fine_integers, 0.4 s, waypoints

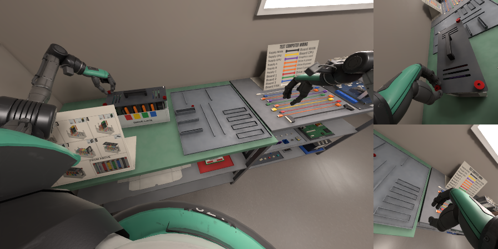R 609 -274 236, 0 -1 -100, 96 27 -1, 28, tips 15 25 124, 24 68 125, 7 68 125, -10 40 66, -21 39 60. L 505 577 183, 0 1 -100, -78 63 1, 11, tips 16 -30 124, 24 -55 125, 7 -57 126, -10 -42 56, -22 -42 51. Base. Head 17 49. Camera 86 22 571, 61 19 -77, 28 -96 -1
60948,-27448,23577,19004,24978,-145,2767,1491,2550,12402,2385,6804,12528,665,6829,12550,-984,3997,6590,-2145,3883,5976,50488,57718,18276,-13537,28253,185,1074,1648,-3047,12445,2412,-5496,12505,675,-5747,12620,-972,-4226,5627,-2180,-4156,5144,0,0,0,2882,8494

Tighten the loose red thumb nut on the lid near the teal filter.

60933,-27446,23589,19003,24978,-146,2762,1507,2501,12403,2379,6737,12525,662,6808,12554,-990,4004,6565,-2104,3932,5943,50541,57746,18422,-16852,26431,200,1819,1630,-2533,12459,2412,-6133,12521,669,-6334,12629,-981,-4110,5738,-2129,-4111,5180,2,-7,-1,2874,8468
